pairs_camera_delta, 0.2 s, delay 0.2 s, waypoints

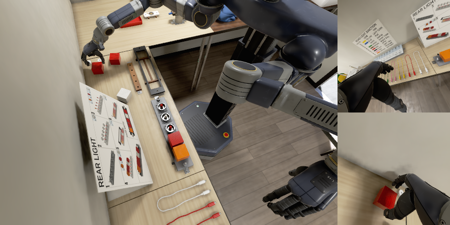R -425 -290 976, -4 49 87, -99 12 -11, 69, tips 15 5 124, 23 89 125, 7 89 126, -10 40 66, -21 40 59. L 310 205 465, -4 49 87, 79 -52 33, 96, tips 15 12 123, 21 -106 124, 4 -106 125, -13 -107 122, -28 -104 102. Base. Camera 792, 4 -49 -87

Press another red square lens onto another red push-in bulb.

R: position x=+1 y=+1 z=-2 rotation rx=+0.2 ry=-0.7 rz=-0.5 grip=+1 thumb thumb_x=+0 thumb_y=+0 thumb_z=+0 index index_x=+0 index_y=+0 index_z=+0 middle middle_x=+0 middle_y=+0 middle_z=+0 ring ring_x=+0 ring_y=+0 ring_z=+0 little little_x=+0 little_y=+0 little_z=-1 | L: position x=+0 y=+0 z=+0 rotation rx=+0.0 ry=-0.1 rz=+0.1 | base forward=+0 left=+0 turn_left=+0.0
